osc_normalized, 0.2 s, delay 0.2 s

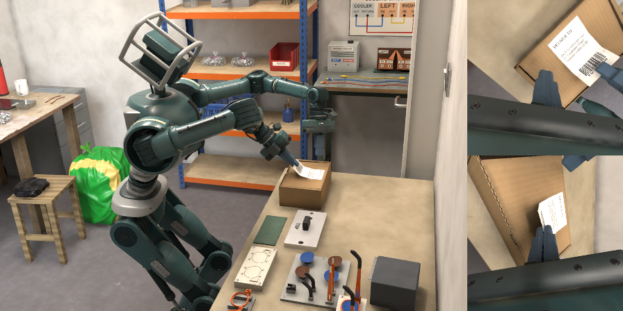R 479 47 113, 70 -11 -70, 70 -12 71, 0. L 565 119 126, 2 -34 -94, -90 -41 13, 0. Base. Camera 542 -1665 940, -15 90 -42, 99 14 -6

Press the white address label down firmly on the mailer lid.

[-0.001, 0.001, -0.008, 0.000, 0.000, 0.000, 1.00, -0.019, -0.193, -0.077, 0.000, 0.000, 0.000, 0.93, 0.000, 0.000, 0.000]
